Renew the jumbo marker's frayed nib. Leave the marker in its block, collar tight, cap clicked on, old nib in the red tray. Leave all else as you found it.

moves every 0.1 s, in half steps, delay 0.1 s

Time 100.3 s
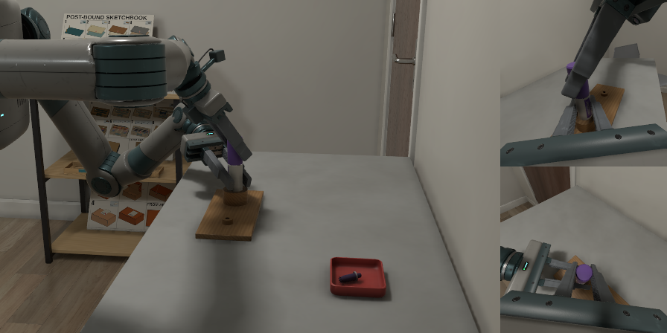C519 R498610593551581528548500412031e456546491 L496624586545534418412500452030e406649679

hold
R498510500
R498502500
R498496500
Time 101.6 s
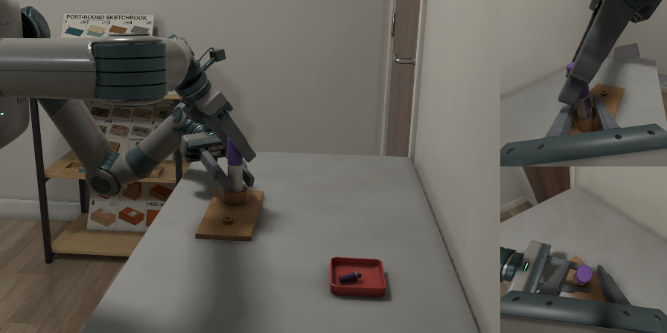C519 R498610594551581528548500412071e456546491 L496625586546534418412500452060e406649679

R496498498500500500503 L496496502
R494478497 L488490519
R489454493500500500512 L476480541500500500510
R479424488e486446483 L461462567
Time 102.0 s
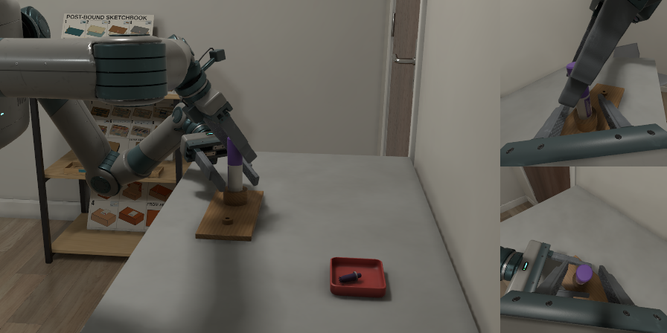C519 R498609593551582528548500412073e456546491 L496624586546534418412500452070e406649679

R466406484500500500512e482436482 L451446584500500500513
R457396479e475428475 L446434593
R453398475e473432473 L448424589500500500507
R457416477e475444477 L458426571
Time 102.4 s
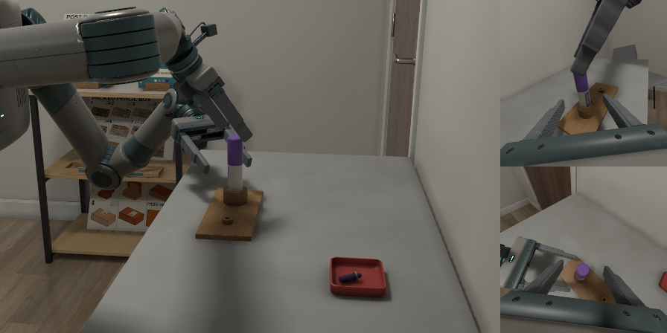C519 R493595591551581528548500412097e453536487 L489616600546534418413500451093e403647691

R463436480e480458480 L469434550
R476462487 L485456526
R489482495500500500503
R496494498
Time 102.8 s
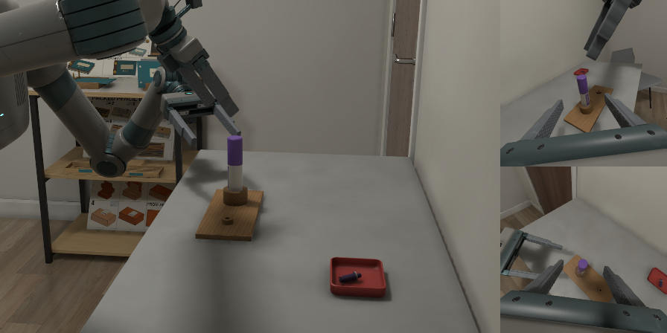C519 R486582587551581528548500412097e449527484 L483605610546534418413500451100e404642700

L498496500
hold
hold
hold
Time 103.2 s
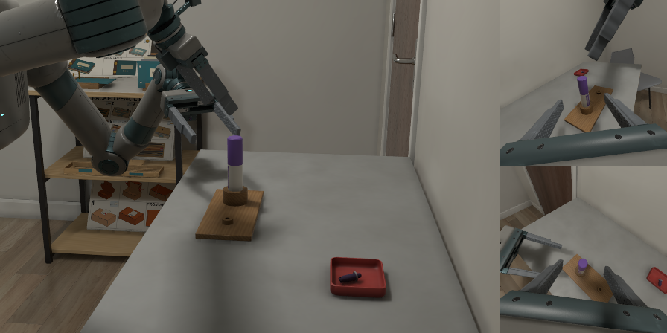C519 R486582587551581528548500412100e449527484 L483604611546534418413500451100e404642701

hold
hold
hold
hold
